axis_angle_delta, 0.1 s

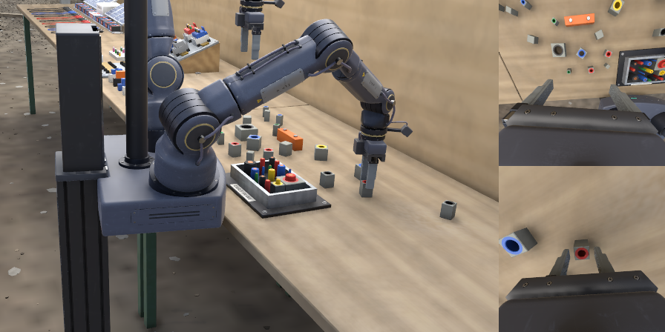R 578 -43 895, 0 0 -100, -18 -98 0, 47. L 351 365 1163, 0 0 -100, 0 -100 0, 110. Base. Camera -195 -1515 1534, 27 90 -35, 96 -27 5

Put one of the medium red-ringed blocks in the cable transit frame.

right position: 0.0 0.1 -0.1; rotation: 0.27 -0.96 -0.08 0.1; gripper: 2.3
left position: 0.0 0.0 0.0; rotation: 0.52 -0.86 -0.02 0.1
base: 0.0 0.0 0.0
